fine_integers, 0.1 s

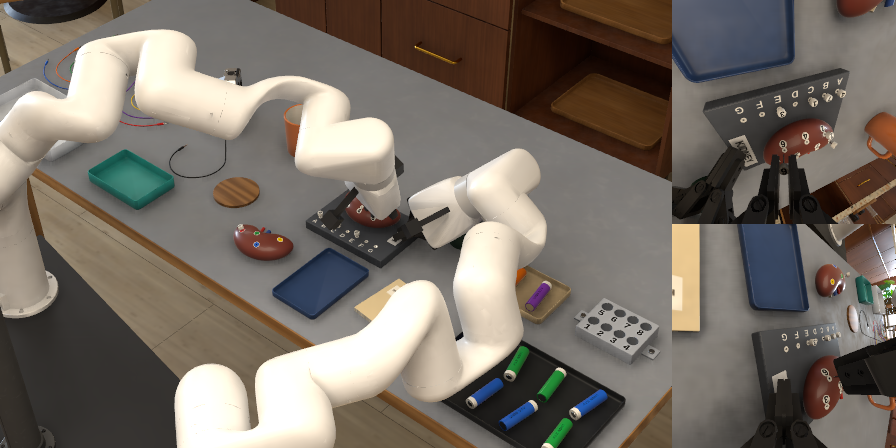R 623 -88 43, -37 63 -68, 4 75 66, 0. L 590 -38 94, 34 36 -87, -7 93 36, 8. Camera -400 -1216 1332, 47 61 -64, 78 -63 -3
62316,-8798,4294,1443,-25855,-9945,0,59018,-3830,9413,-21,27414,5297,848

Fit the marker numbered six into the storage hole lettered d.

62175,-8934,2806,1317,-25867,-9668,45,58288,-2884,9477,-521,28477,4222,0
